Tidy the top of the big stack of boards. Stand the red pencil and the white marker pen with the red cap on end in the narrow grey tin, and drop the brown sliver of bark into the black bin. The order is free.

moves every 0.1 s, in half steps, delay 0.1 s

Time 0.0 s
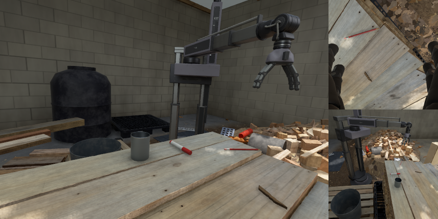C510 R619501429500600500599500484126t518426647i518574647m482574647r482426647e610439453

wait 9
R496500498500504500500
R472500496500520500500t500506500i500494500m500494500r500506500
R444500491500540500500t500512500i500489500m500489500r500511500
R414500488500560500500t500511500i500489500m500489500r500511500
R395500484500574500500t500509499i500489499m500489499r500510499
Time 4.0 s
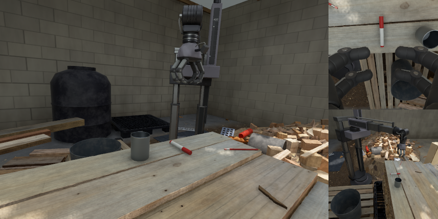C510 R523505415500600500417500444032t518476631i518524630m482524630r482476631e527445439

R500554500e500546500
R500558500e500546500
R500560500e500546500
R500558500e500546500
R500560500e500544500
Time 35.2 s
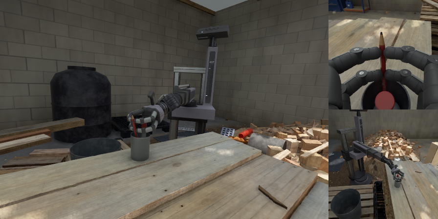C510 R476541389447525419417503555003t518490630i518509630m482509630r482491630e515526463

Rt500494500i500507500m500506500r500494500
Rt500490500i500512500m500511500r500489500
Rm500510501r500490501
Rt500494501i500507501
hold
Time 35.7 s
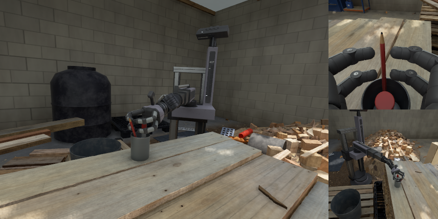C510 R476541389447525419417503555025t518480630i518520630m482520630r482480630e515526463

hold
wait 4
R500498500
R500488500e500488500
R500472500e500472500
R500454500e501460501
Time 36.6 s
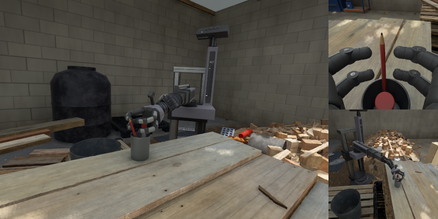C510 R476539389447525419417503555028t518478631i518522631m482522631r482478631e515523463

R500442500e501454501
R500444500e501454501
R500444500e501454501
R500446500e501454501
R500450500e500454500
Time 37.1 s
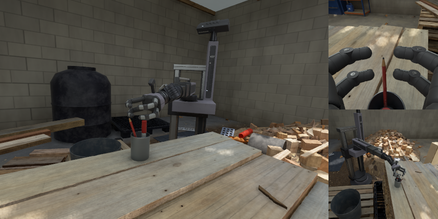C510 R476526389447523418417503555028t518478631i518522631m482522631r482478631e515511463

R500456500e500456500
R500466500e499458499
R500480500e499476499
R500496500
hold
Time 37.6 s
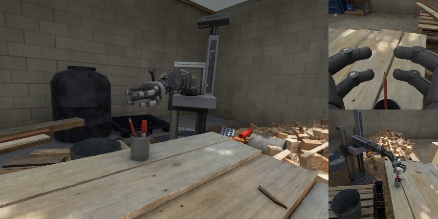C510 R476517389447525419417503555028t518478631i518522631m482522631r482478631e515502463

hold
hold
R492500470
R482500438
R476502406501500501500
